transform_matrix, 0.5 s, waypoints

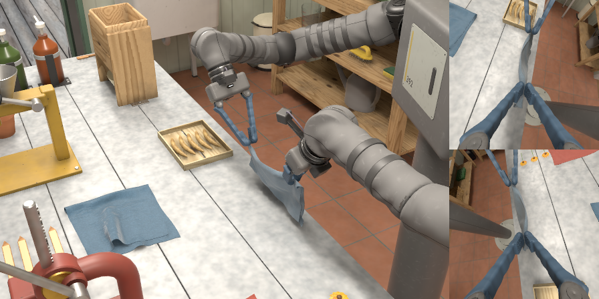R 491 -54 995, -31 51 -81, 93 34 -14, 1. L 416 106 994, 14 -58 -81, -90 -41 14, 1. Camera 640 1046 1701, -7 -83 -55, -99 10 -3
right matrix: -0.201 0.930 -0.308 0.491 0.793 0.339 0.507 -0.054 0.575 -0.142 -0.805 0.995; gripper: 0.001
left matrix: 0.416 -0.899 0.136 0.416 -0.704 -0.413 -0.577 0.106 0.575 0.145 -0.805 0.994; gripper: 0.001

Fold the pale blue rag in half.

right matrix: -0.202 0.932 -0.302 0.564 0.794 0.337 0.506 -0.019 0.573 -0.138 -0.808 0.943; gripper: 0.000
left matrix: 0.396 -0.910 0.124 0.488 -0.716 -0.390 -0.579 0.143 0.575 0.141 -0.806 0.942; gripper: 0.000
